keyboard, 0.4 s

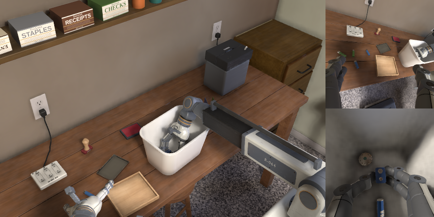R 56 1136 1034, -39 84 -37, -70 0 72, 13, tips 0 -14 145, 12 16 146, -12 16 146. L -201 896 632, -10 58 81, 84 -39 39, 126, tips 0 75 145, 12 -74 147, -12 -74 147. Camera 1176, 2 65 76, 100 -2 0

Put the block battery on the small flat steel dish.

R> a8 r67 w2 i1 e4 l1 x13
